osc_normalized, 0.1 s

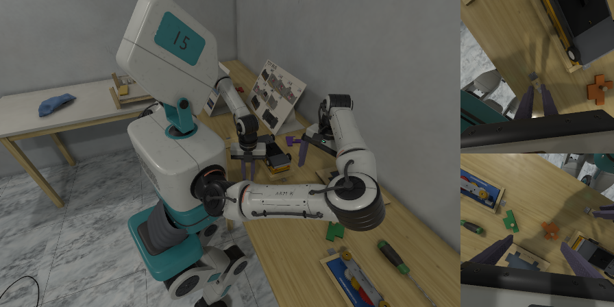R 400 -299 934, 0 0 -100, 0 100 0, 128. L 282 -73 814, 1 0 -100, 75 -66 1, 20. Base. Camera -156 -571 1506, 44 62 -65, 79 -61 -5

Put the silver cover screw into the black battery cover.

[0.000, 0.000, 0.000, 0.000, 0.000, 0.000, -1.00, -0.004, -0.001, 0.000, 0.000, 0.000, 0.000, 0.69, 0.000, 0.000, 0.000]
